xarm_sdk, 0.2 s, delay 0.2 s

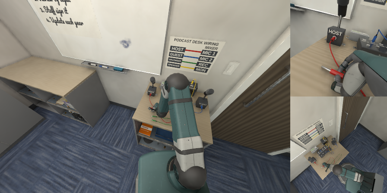R 574 88 -4, 23 42 -88, 90 -43 3, 1, tips 18 35 105, 18 57 107, 6 45 63. Base. Camera 19 171 790, 68 -1 -74, -2 -100 0
arm.set_servo_cartesian([574.1, 88.0, -3.7, 178.2, -28.6, 65.2])
arm.set_gripper_position(12)
arm.move_thumb(17.6, 34.8, 105.2)
arm.move_index(18.4, 57.5, 107.3)
arm.move_middle(6.5, 44.7, 63.3)
base.move(0.0, 0.0, 0.0)

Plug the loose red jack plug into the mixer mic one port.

arm.set_servo_cartesian([577.6, 84.9, 20.0, 176.7, -26.9, 67.2])
arm.set_gripper_position(0)
arm.move_thumb(19.2, 46.1, 100.3)
arm.move_index(20.9, 45.9, 101.4)
arm.move_middle(6.5, 44.8, 63.1)
base.move(-0.1, 0.0, 0.0)
